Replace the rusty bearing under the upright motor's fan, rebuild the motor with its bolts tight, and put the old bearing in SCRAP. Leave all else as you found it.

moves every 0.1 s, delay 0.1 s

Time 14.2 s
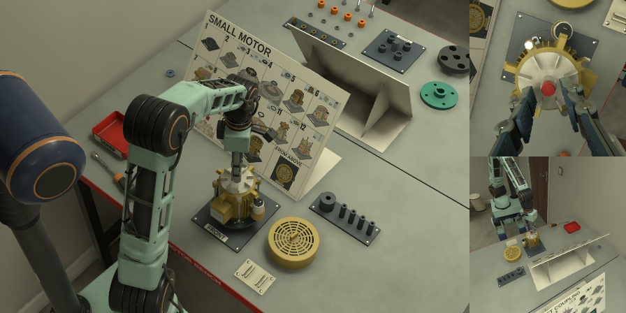C552 R506814485500600500490500401034e469697419

R499504500500500499500
hold
R500499500500500500466
hold
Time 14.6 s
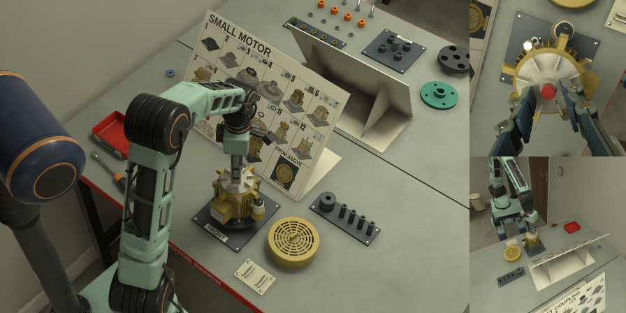C552 R505816485500600500490500401034e469698420

hold
hold
hold
hold
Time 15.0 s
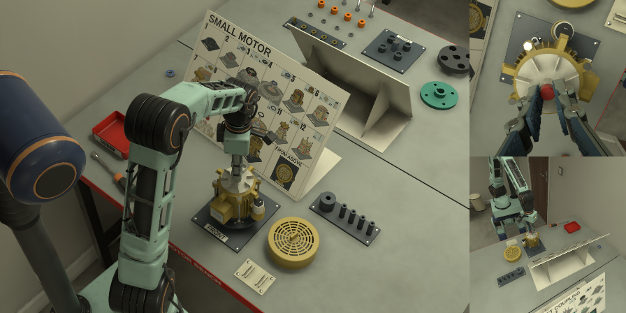C552 R506816485500600500490500401017e469698420

hold
hold
R500493500
R498484501
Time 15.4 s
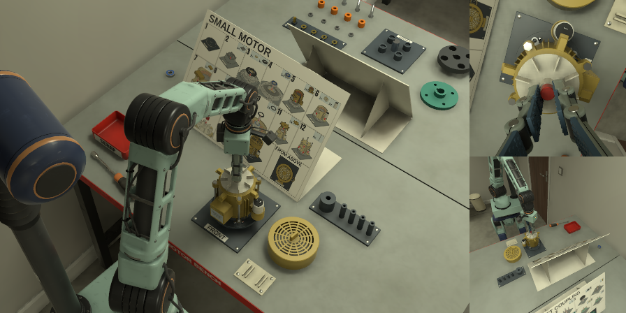C552 R506816485500600500490500401017e469698420

R490476505
R480475512
R465481520
R453488526500500500500
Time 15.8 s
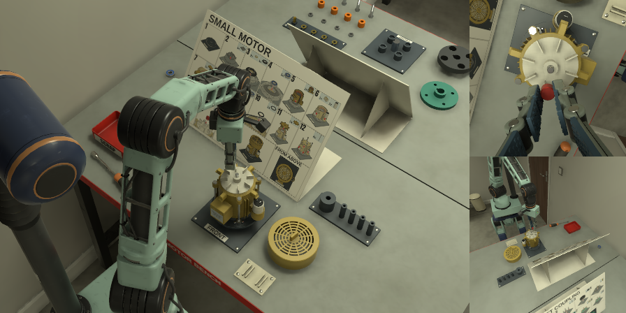C552 R500806489500600500490500401017e467696417

R447497529
R449505528
R453518526
R459531523e485514526
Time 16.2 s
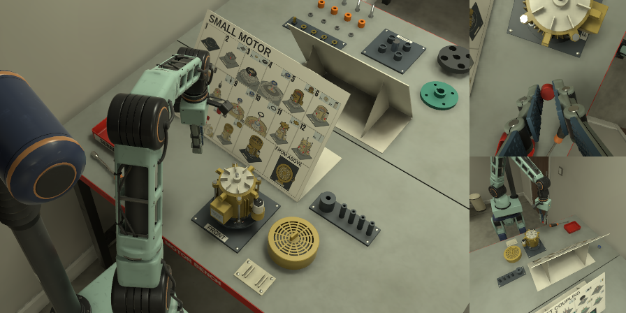C552 R477806501501600500490500401017e461697421

R470545517
R481554510
R492558504
R498560501
